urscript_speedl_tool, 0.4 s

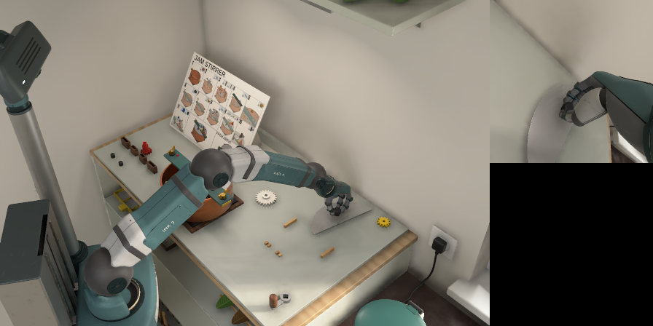R 242 1231 1241, 3 100 -3, 81 -1 58, 15, tips 17 31 124, 24 60 125, 6 61 125. Base. Camera 1270, -2 64 77, 100 4 0

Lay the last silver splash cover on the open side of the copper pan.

speedl(in_tool([0.007, -0.006, -0.001, -0.07, -0.39, -0.53]), a=5)
rq_move(254)
set_thumb([0.000, 0.000, 0.000])
set_index([0.000, 0.000, 0.000])
set_middle([0.000, 0.000, 0.000])
set_base([0.000, 0.000, 0.000])
